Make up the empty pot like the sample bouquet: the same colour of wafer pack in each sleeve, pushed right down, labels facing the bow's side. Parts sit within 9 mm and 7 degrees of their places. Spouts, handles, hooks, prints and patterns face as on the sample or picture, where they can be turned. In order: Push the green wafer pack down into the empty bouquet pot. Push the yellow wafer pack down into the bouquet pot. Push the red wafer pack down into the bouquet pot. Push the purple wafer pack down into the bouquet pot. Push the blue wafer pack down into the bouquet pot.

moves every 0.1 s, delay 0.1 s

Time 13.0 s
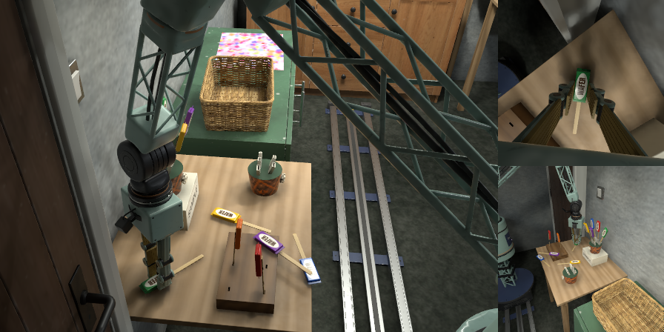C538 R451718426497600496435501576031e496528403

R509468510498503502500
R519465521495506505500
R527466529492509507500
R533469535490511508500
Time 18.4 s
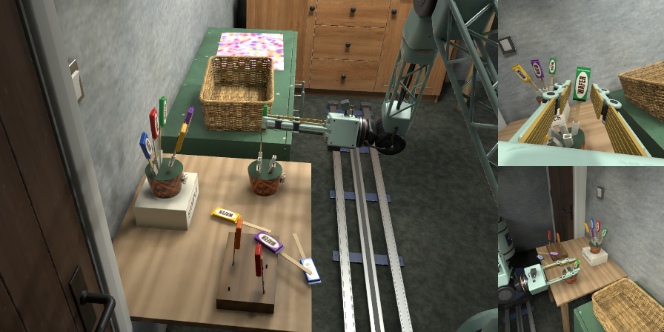C538 R519681533401495512509541591048e604572488

hold
R501500500
R507500499
R515501498
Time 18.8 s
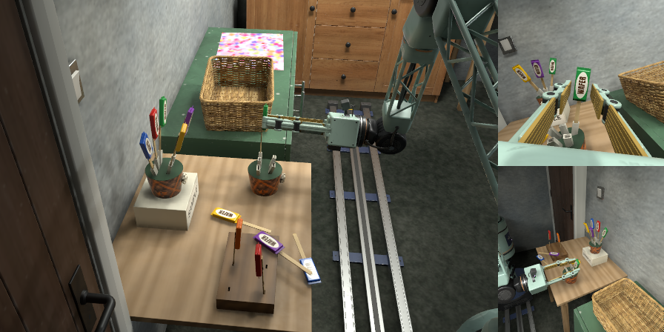C538 R519680533401496512509541591048e604571488

R527501497
R533502494500500499506
R522503484500500493500
R504504474501501486500
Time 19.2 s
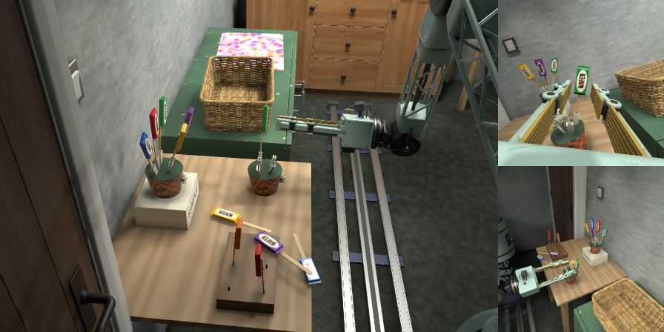C538 R531681531401497513510541591048e612571488

R489504466501501481500
R484505465501501478500
R481506465500500478500
R479506465500500478500
